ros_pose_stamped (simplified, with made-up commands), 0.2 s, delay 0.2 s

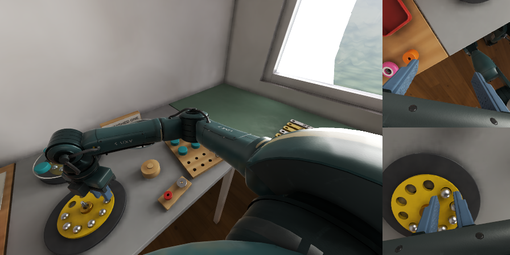R 439 4 59, 1 0 -100, -80 -60 -1, 24. L 300 240 185, 0 0 -100, -69 -72 1, 88. Base. Head -41 38. Camera 95 -56 490, 60 -52 -61, -65 -76 0
right_pose: {position: {x: 0.4385, y: 0.0038, z: 0.0591}, orientation: {x: -0.894, y: 0.448, z: -0.002, w: 0.003}}
right_gripper: {position: 0.0244}
left_pose: {position: {x: 0.2999, y: 0.2396, z: 0.1848}, orientation: {x: 0.928, y: -0.372, z: -0.001, w: 0.003}}
left_gripper: {position: 0.0884}
base: {forward: 0.0000, left: 0.0000, turn_left: 0.000}
head: {pan: -0.709, tilt: 0.658}

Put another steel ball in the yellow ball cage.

right_pose: {position: {x: 0.4295, y: -0.0598, z: 0.0875}, orientation: {x: -0.894, y: 0.448, z: -0.002, w: 0.003}}
right_gripper: {position: 0.0312}
left_pose: {position: {x: 0.2999, y: 0.2397, z: 0.1847}, orientation: {x: 0.928, y: -0.372, z: -0.001, w: 0.003}}
base: {forward: -0.0002, left: 0.0001, turn_left: 0.000}
